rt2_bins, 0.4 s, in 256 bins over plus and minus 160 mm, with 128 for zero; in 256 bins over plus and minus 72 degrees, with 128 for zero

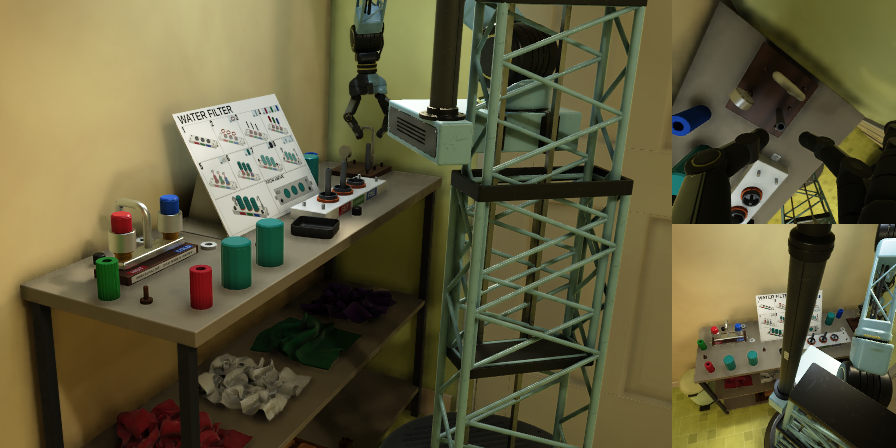R 757 90 989, -2 -8 -100, -16 -98 8, 39, tips 0 -32 176, 30 125 157, 0 30 178, -30 124 157. Camera -1373 762 1400, 92 -25 -30, -25 -97 3

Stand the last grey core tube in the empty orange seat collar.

0 129 127 126 128 128 128 188 128 128 128 128 128 128 128 128 128 128 128 128
